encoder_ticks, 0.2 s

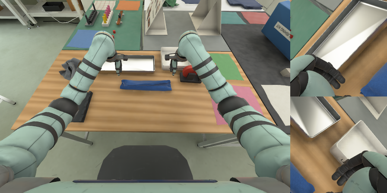R joints 53 27 -23 91 77 -127 81, 559 -153 904, -27 0 -96, 96 0 -27, 22, tips 12 22 104, 18 57 105, 3 57 105. L joints 52 22 -20 90 74 -130 81, 557 143 902, -28 0 -96, -96 0 28, 22, tips 13 -22 104, 18 -57 105, 4 -57 105. Torso joints 239. Base. Head 0 52. Camera 135 0 1348, 51 0 -86, 0 -100 0
2647,2352,1785,3083,2919,607,2969,22,12,22,104,18,57,105,3,57,105,2640,2304,1816,3074,2894,569,2967,22,13,-22,104,18,-57,105,4,-57,105,239,0,0,2048,2048,2635

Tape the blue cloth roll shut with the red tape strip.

2645,2355,1786,3089,2917,609,2968,22,13,22,105,18,57,106,3,57,105,2638,2307,1817,3082,2891,571,2966,22,13,-22,104,17,-57,105,4,-57,105,239,0,0,2048,2048,2634
